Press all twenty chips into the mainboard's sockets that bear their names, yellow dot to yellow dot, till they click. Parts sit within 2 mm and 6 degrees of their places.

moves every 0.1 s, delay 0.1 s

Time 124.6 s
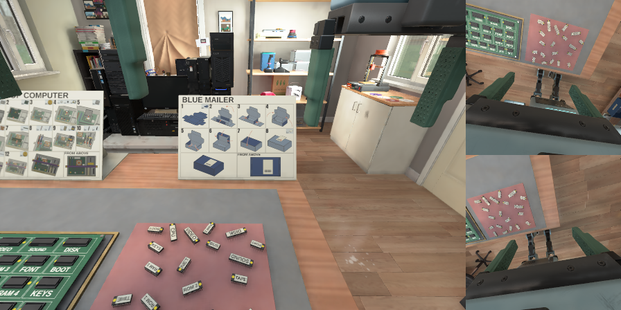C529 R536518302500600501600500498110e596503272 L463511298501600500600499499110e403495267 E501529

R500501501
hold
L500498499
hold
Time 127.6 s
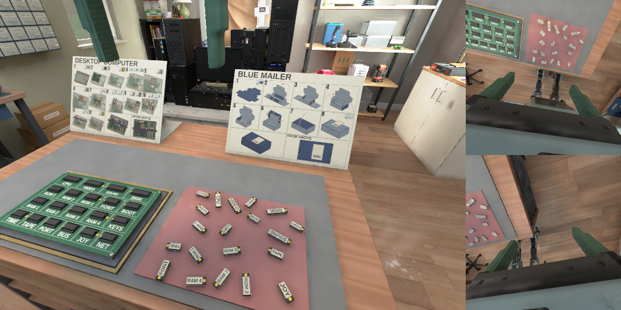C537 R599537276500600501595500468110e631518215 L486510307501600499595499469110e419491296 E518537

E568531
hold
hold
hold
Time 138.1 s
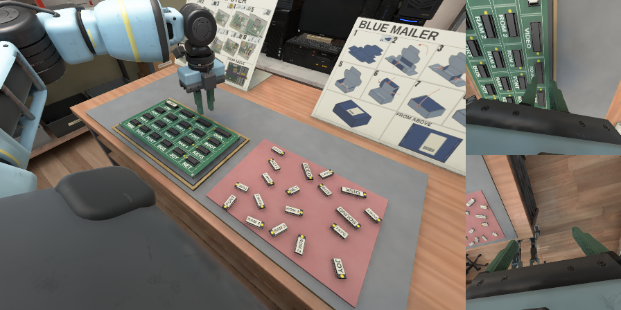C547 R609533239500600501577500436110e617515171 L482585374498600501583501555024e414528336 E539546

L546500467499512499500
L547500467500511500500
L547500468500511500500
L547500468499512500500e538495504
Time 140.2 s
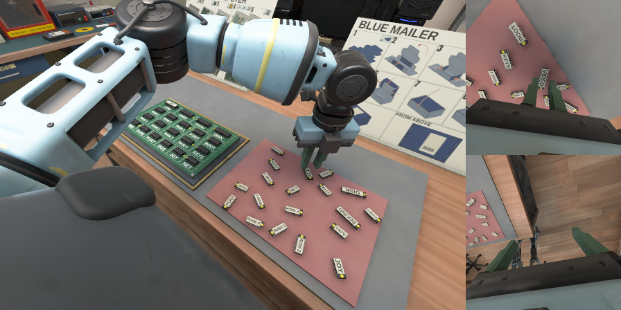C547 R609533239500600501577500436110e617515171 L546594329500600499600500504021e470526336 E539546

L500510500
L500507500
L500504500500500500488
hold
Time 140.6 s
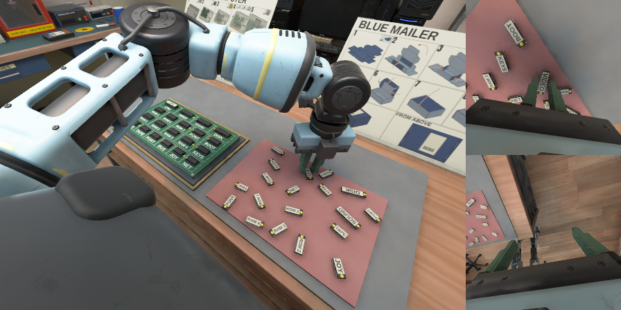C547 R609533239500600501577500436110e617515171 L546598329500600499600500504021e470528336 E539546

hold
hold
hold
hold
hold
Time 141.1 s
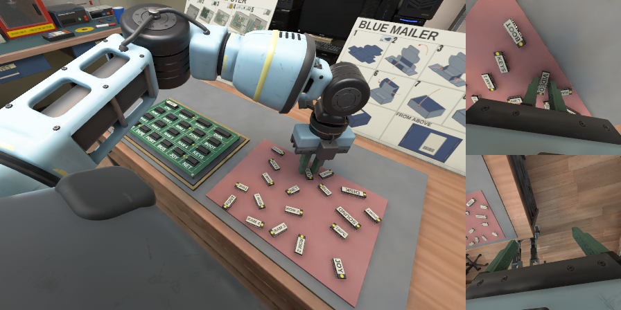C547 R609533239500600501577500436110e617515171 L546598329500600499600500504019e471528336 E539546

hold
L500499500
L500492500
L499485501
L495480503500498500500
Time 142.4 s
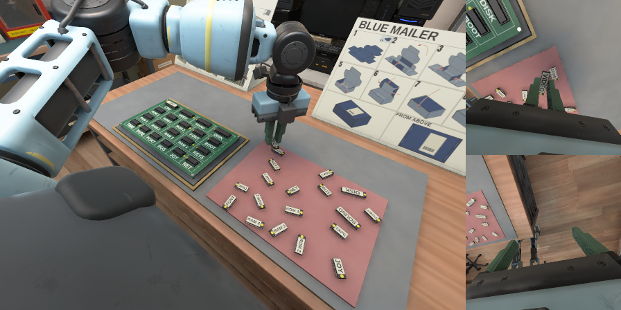C547 R609533239500600501577500436110e617515171 L522586346500600500596500528015e446523340 E539546

L451500533500485500500e456504497
L451500534500486500500
L450500534500486501500
L450500535501486501500
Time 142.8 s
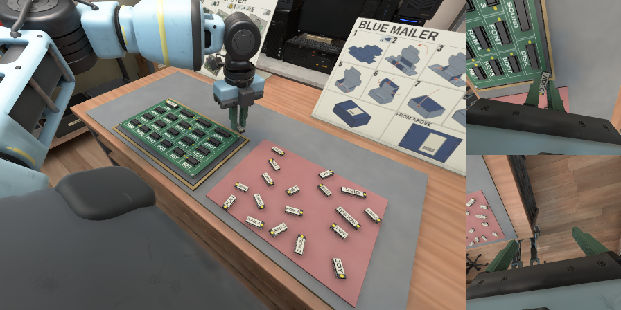C547 R609533239500600501577500436110e617515171 L500586361500600499588500548015e426525339 E539546

L451501534501486501500e469507492
L451504534500485500500e473506492
L452507534500486500500e476507492
L457509530500488500500
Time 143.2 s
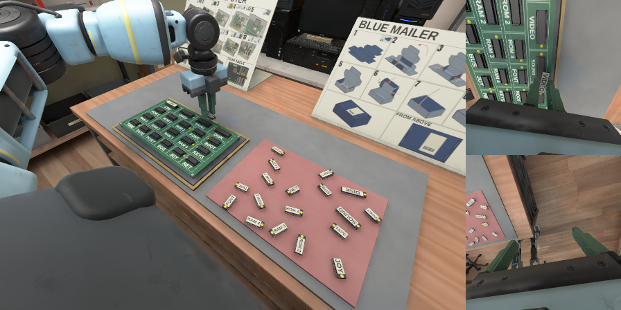C547 R609533239500600501577500436110e617515171 L478587375499600499575501566015e413529336 E539546

L465510524500490501500
L476508517501493501500
L486505510501495500500
L494503505
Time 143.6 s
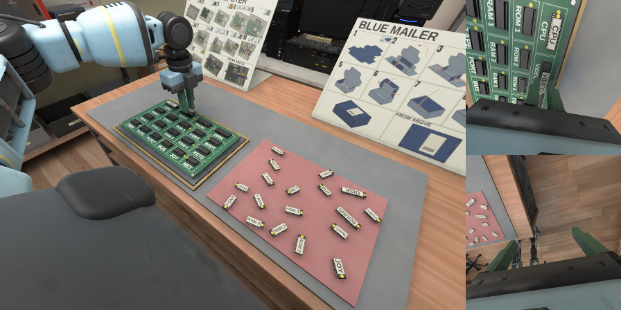C547 R609534239500600501577500436110e617515171 L463591386499600499564501576015e407532334 E539546

hold
hold
hold
hold
L500501500
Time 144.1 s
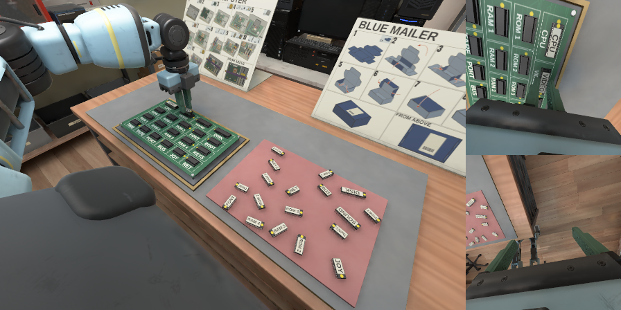C547 R609534239500600501577500436110e617515171 L461592387499600500563501578015e406533334 E539546

L500503500
L500505500
L500507500
L500511500
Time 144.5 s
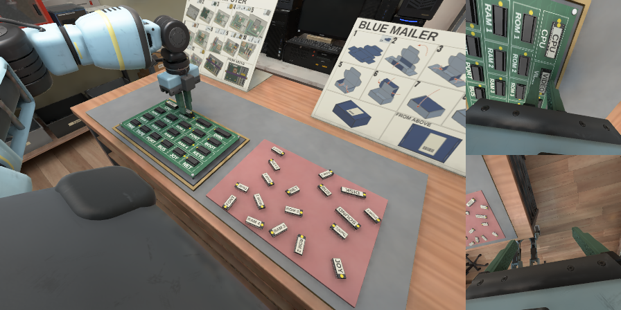C547 R609534239500600501577500436110e617515171 L461593387499600500563501578015e406533334 E539546

L500514500
L500516500
L500518500
L500511500
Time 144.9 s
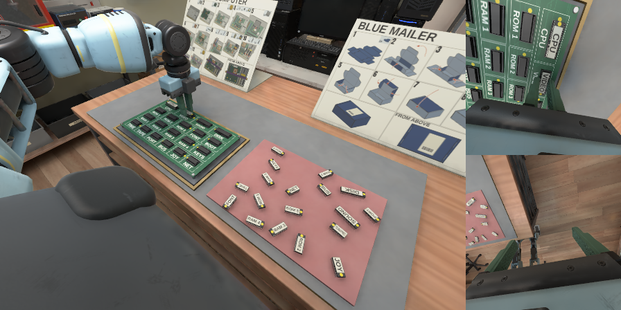C547 R609534239500600501577501436110e617515172 L461595388500600501563500578016e406534335 E539546

L499502500
L499500500
L500499500500500500513
hold
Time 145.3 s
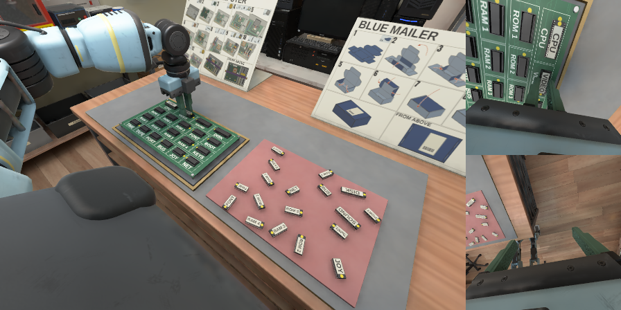C547 R609534239500600501577500436110e617515171 L461595387499600500563500578016e406534334 E539546

L500499500
hold
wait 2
L500493500e502493500
L500486499e500492499
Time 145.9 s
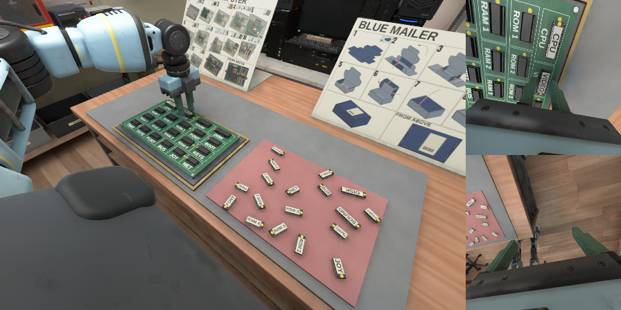C547 R609533239500600501577500436110e617515171 L461595387499600500563500578029e406534334 E539546

L504483496500501500500
L509485491
L519488483500502501500
L529491474500503500500
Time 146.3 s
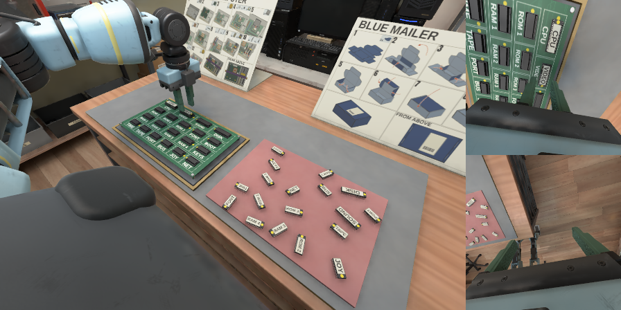C547 R609533239500600501577500436110e617515171 L463588385499600500563500577029e406531334 E539546

L537495466500504500500
L542498460499504500500e515492505
L545500458499505500500e522490507
L546500459500505500500e525489507
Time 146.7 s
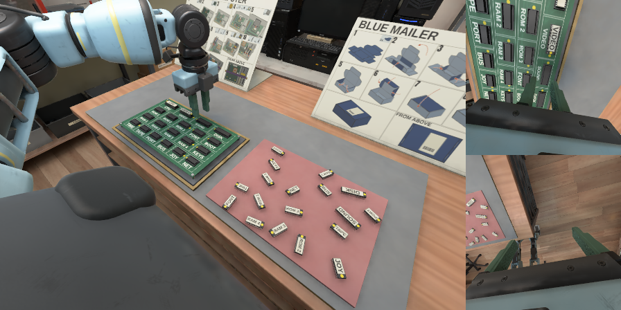C547 R609533239500600501577500436110e617515171 L478586372499600500567500574029e411528335 E539546

L546500458500504500500
L545500458499504500500
L545501458499505500500
L545501459500505500500e541489504
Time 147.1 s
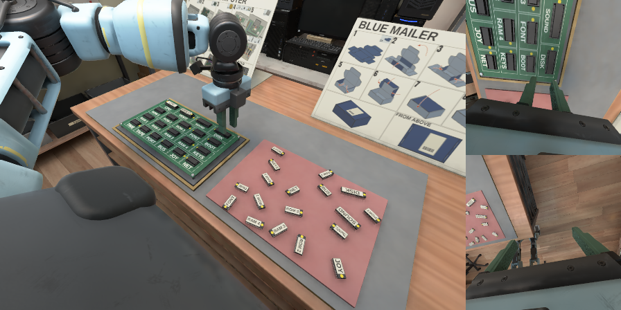C547 R609534239500600501577500436110e617515171 L498586354499600500572501569029e424525339 E539546

L545500459500504499500
L545499459499504499500
L545500459499505500500
L546501459500505500500e550493494
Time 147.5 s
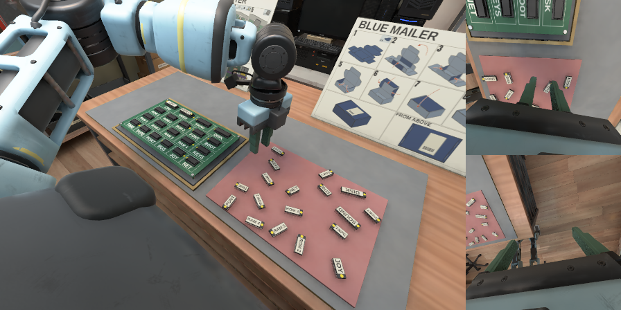C547 R609533239500600501577500436110e617515171 L518585336499600500577501564029e442521340 E539546

L546501459500504499500e552493490
L546501459500504499500e551495487
L545505459500505500500
L544510460500505500500
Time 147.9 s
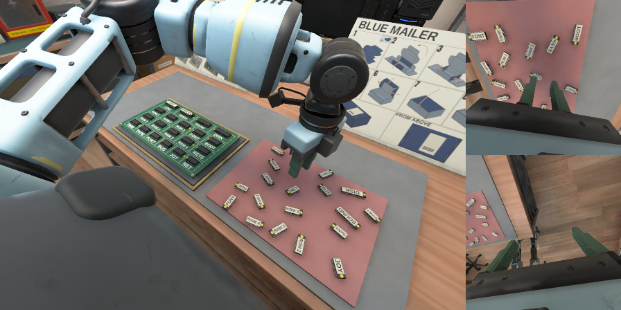C547 R609533239500600501577500436110e617515171 L538586318500600500581500559029e465518336 E539546

L539513464499504499500
L533513470499503499500
L523511480500502499500e525504486
L514508489
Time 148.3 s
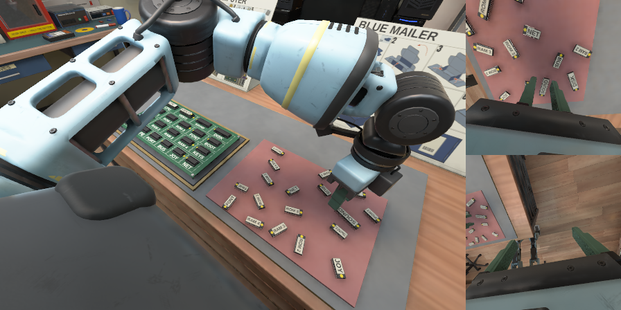C547 R609534239500600501577500436110e617515171 L555591302499600499584501554029e484522328 E539546

L506504496
hold
L500500500500501500500
hold
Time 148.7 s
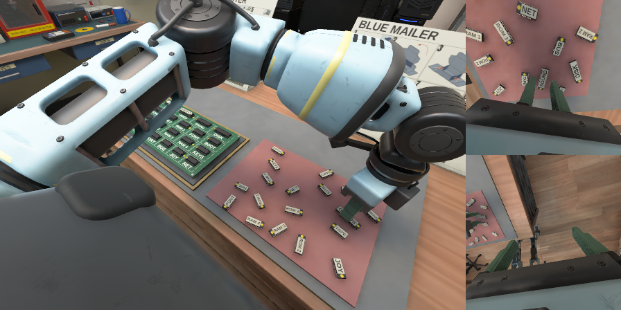C547 R609533239500600501577500436110e617515171 L559593299500600500585500553029e488522325 E539546

hold
L500505499
L500510499
L500511499
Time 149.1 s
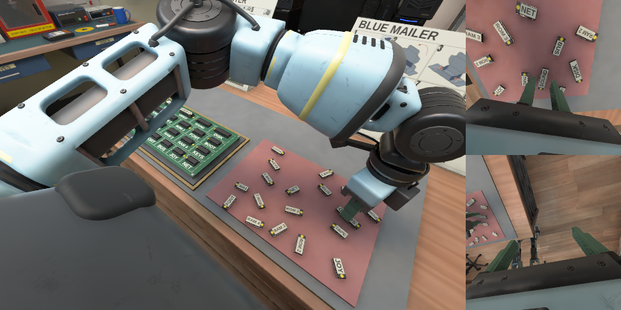C547 R609533239500600501577500436110e617515171 L559593299500600500585500552029e488523325 E539546

L500509500
L499507500
L499504500500499500481
hold
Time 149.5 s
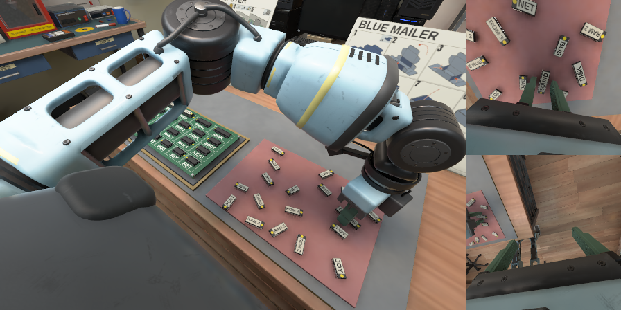C547 R609533239500600501577500436110e617515171 L559597298500600500585500552029e489525326 E539546

hold
hold
L500499500
L500492500500500500493
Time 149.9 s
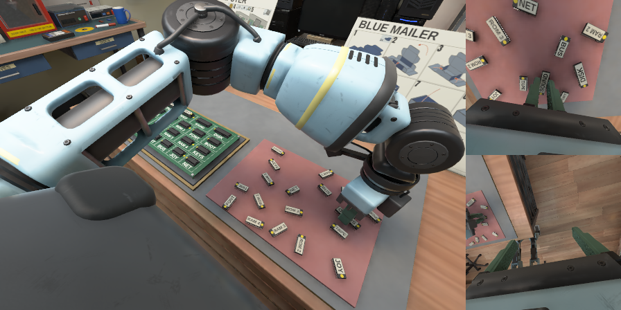C547 R609533239500600501577500436110e617515171 L559598298500600500585500553015e489525326 E539546

L500485501500501500500
L496480504500504500500
L491479508500509500500
L482482517500518500500
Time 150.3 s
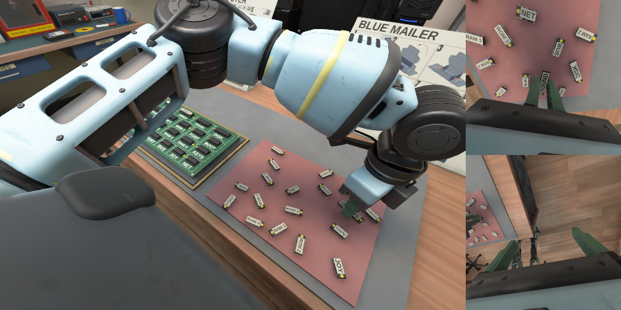C547 R609533239500600501577500436110e617515171 L558591300500600500587500549015e487523326 E539546

L473487525500526500500e469494516
L465492533500534500500e459498520
L459496537500539500500e453503521
L457499539500542500500e451507519
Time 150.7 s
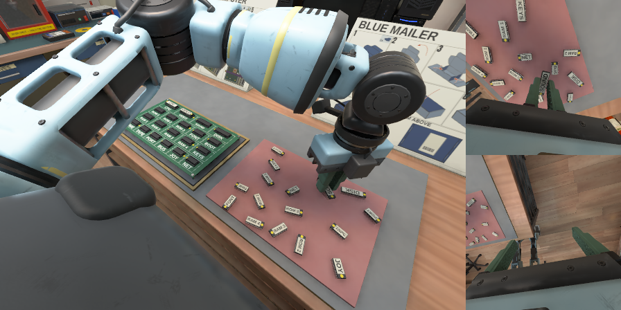C547 R609533239500600501577500436110e617515171 L545586311501600500600500509015e475521333 E539546

L457500540500543501500e451507515
L457501540500543501500e453508511
L458500540500543500500
L458499540500542500500
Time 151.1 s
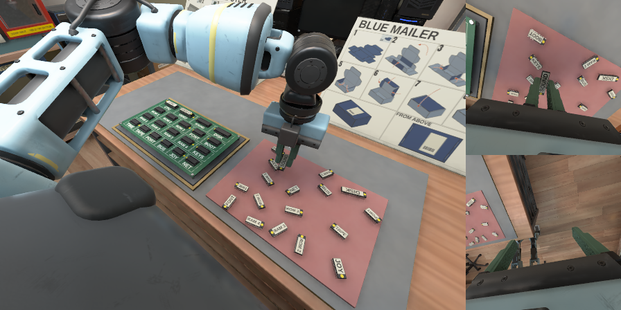C547 R609533239500600501577500436110e617515171 L526586329500600499585499448015e453524340 E539546

L457500540500543500500
L457500540501543500500e457508499
L458500540501543500500e460504496
L459500539501542501500
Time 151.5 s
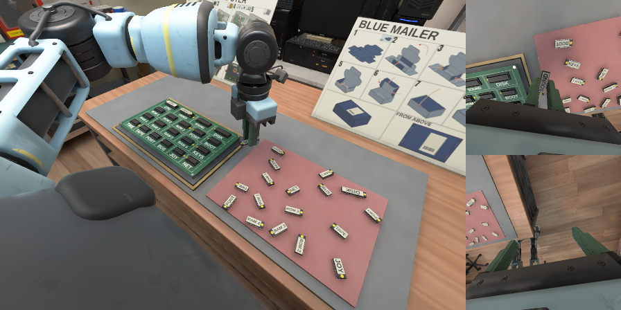C547 R609533239500600501577500436110e617515171 L508586346501600500538499408015e433529341 E539546

L459501538500541501500
L460503538500541500500
L460506538500541500500e473507493
L464508535500537500500e480505494
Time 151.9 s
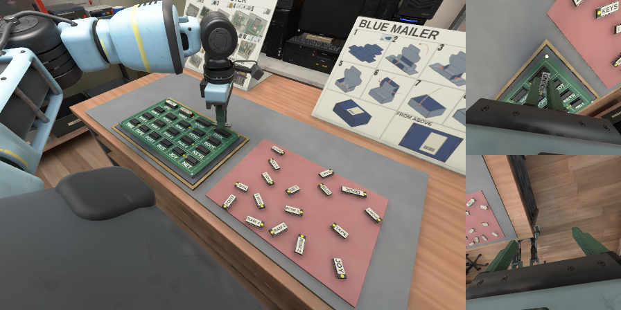C547 R609533239500600501577500436110e617514171 L490587362500600499478499402015e418532339 E539547

L469510530501532500500e484505495
L477510522501524500500
L486506514501515500500
L493503506500508500500
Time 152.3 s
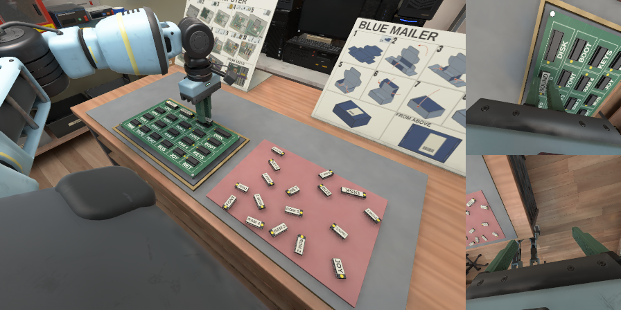C547 R609534239500600501577500436110e617515171 L478591374500600499441499420015e411535336 E539546

hold
hold
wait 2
L501501500
L502503500
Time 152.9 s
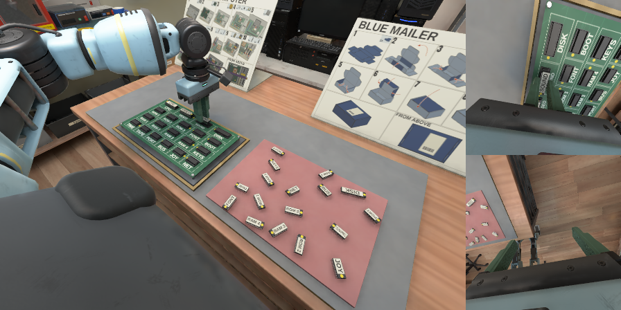C547 R609534239500600501577500436110e617515171 L476592375499600499437499422015e410535336 E539546

L502506500
L501508500
L500511500
L500513500
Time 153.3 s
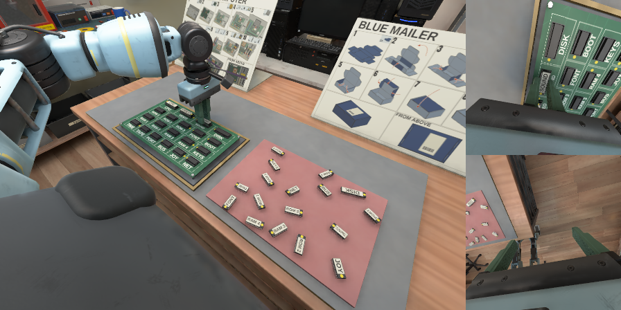C547 R609534239500600501577500436110e617515171 L477594375499600499437499422015e411536337 E539546

L500517500
L500519500
L500511500
L500502500
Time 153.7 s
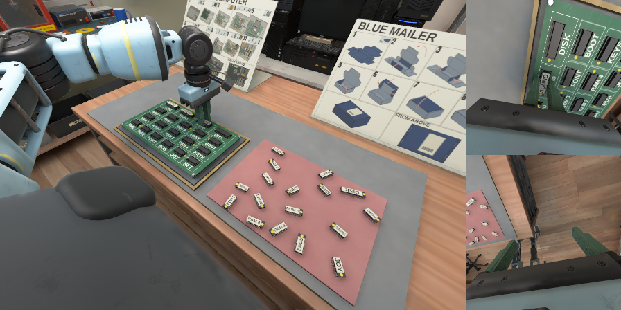C547 R609534239500600501577500436110e617515171 L477595376500600500437500422016e411537337 E539546

L500500500
L500499500500500500513
hold
hold
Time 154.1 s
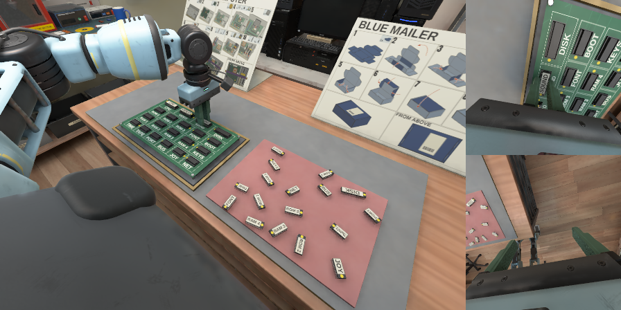C547 R609534239500600501577500436110e617515171 L477595375499600500437500422020e410537336 E539546

hold
hold
hold
L500493500
L501486500
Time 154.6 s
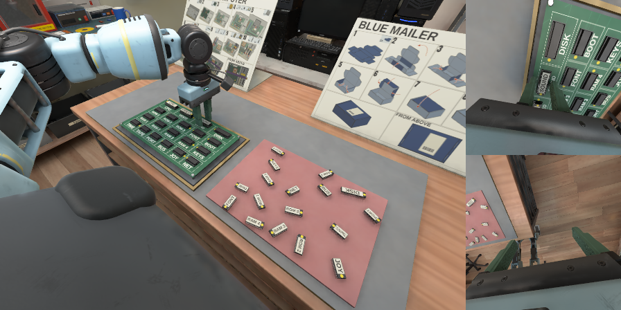C547 R609534239500600501577500436110e617515171 L477595375499600500437499422028e411537336 E539546

L505483497
L510485493500499500500
L520488487500498500500e511492503
L529491480500497500500e518489505
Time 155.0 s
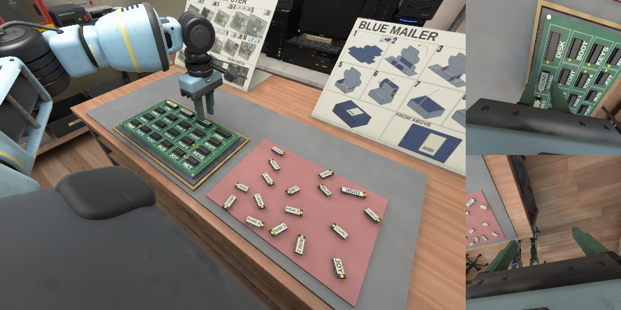C547 R609534239500600501577500436110e617515171 L480588373500600500438500421028e412535337 E539546

L539494473500496500500
L544498469500495500500
L547499468500495500500
L548500468499495500500e537493506
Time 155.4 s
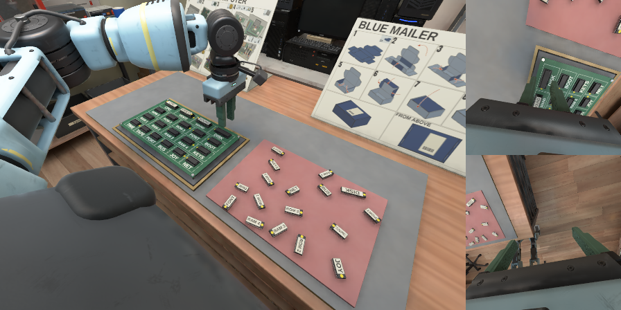C547 R609534239500600501577500436110e617515171 L497586361500600500443500418028e422531339 E539546

L548500468499495500500
L547500468500495500500
L547501468500495500500
L547500468500494499500e544496498
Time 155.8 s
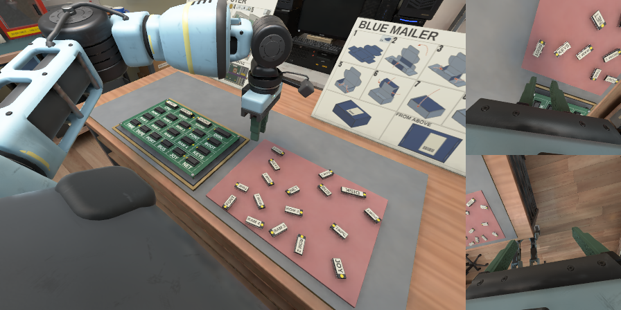C547 R609533239500600501577500436110e617515171 L518586347499600500450499414028e439529341 E539546

L548500468500494499500e547493494
L548500468500495500500e548494491
L547501468500495500500e548500489
L548499469500495499500e549498485
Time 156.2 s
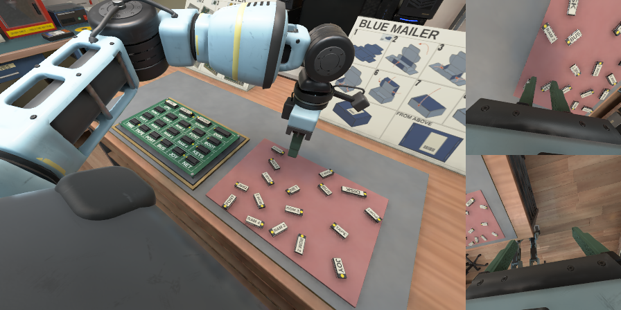C547 R609533239500600501577500436110e617515171 L539585333499600500457500410028e460527339 E539547

L547507468500495500500e548502482
L547510469500495500500e548505479
L542514472500496499500e541508479
L534514478500496499500
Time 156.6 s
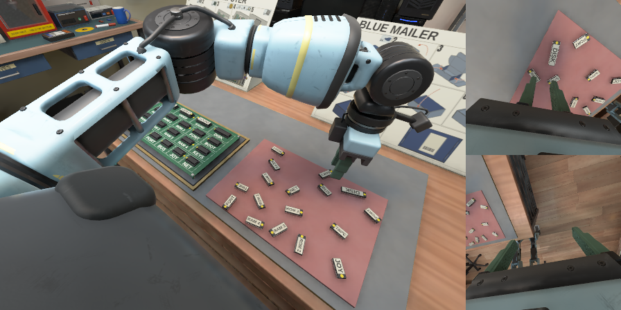C547 R609533239500600501577500436110e617515171 L559588320499600500464499407028e481528331 E539546

L523512485
L514508491
L506504496500499499500
hold
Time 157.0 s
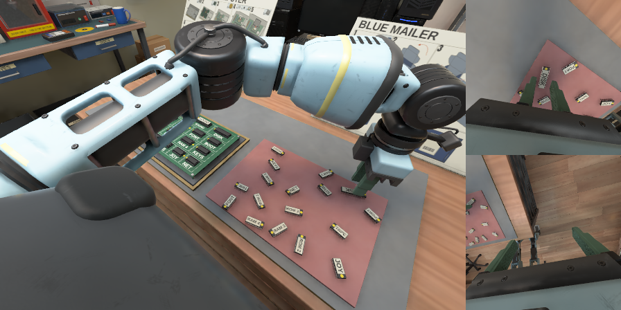C547 R609533239500600501577500436110e617515171 L568593314500600500467500406028e492531325 E539546

L500500500
hold
L500501500
L500505500
L500509500
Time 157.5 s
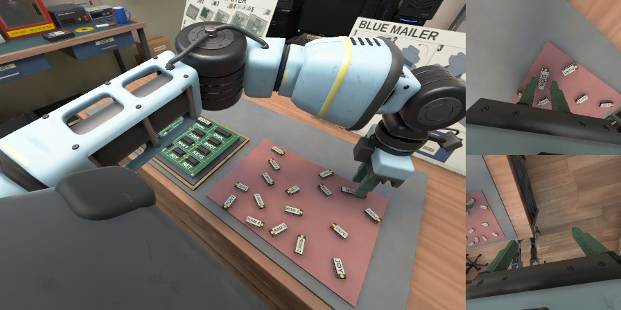C547 R609533239500600501577500436110e617515171 L568593314500600500468500405028e492531325 E539546

L500511500
L500510500
L500506500
L500503500500500501481
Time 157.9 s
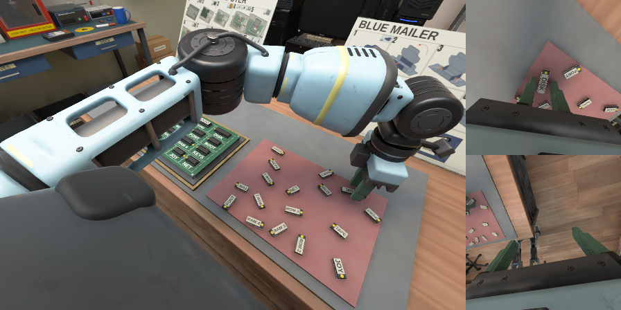C547 R609533239500600501577500436110e617515171 L568597314500600500468500405028e492534325 E539546

hold
hold
hold
L500499500
L500493500500501500493
